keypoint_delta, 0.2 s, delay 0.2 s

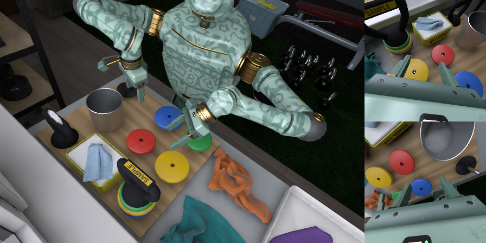R -82 561 569, 7 100 4, -58 1 82, 72. L 55 595 416, -69 69 -22, -18 14 97, 72. Base. Camera 782, 11 77 62, 99 -15 0

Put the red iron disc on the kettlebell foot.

R466565427483499503548498495 L441520526566539515553559548 B500500500
